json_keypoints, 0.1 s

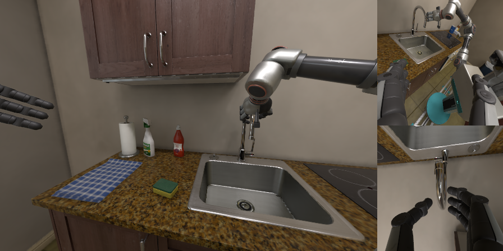R 442 -588 1236, 48 -70 -53, 79 60 -8, 30, tips 0 -25 145, 23 23 147, 0 23 147, -23 23 147. L 443 80 1303, -27 -88 -39, -94 14 32, 126, tips 0 76 145, 23 -74 147, 0 -74 147, -23 -74 147. Base. Camera 128 -50 1309, 83 -53 -20, -54 -84 0
{"right": {"points": [384.3, -503.9, 1299.5, 421.7, -603.3, 1238.3, 461.8, -572.9, 1234.2], "thumb": [0.0, -24.9, 145.0], "index": [23.0, 23.1, 146.8], "middle": [0.0, 23.2, 146.6], "ring": [-23.0, 23.0, 146.9]}, "left": {"points": [475.4, 185.6, 1350.3, 374.9, 90.4, 1326.5, 511.8, 69.6, 1280.0], "thumb": [0.0, 75.8, 144.9], "index": [23.0, -74.1, 146.5], "middle": [0.0, -74.1, 146.5], "ring": [-23.0, -74.1, 146.5]}, "base": [0.0, 0.0, 0.000]}

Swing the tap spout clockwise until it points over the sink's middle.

{"right": {"points": [370.9, -483.8, 1299.6, 395.7, -592.2, 1239.0, 460.2, -543.5, 1232.5], "thumb": [0.0, -43.2, 145.1], "index": [23.0, 40.3, 146.8], "middle": [0.0, 40.4, 146.6], "ring": [-23.0, 40.3, 146.9]}, "left": {"points": [475.4, 185.3, 1350.5, 374.9, 90.1, 1326.7, 511.8, 69.3, 1280.2]}, "base": [0.0, 0.1, 0.000]}
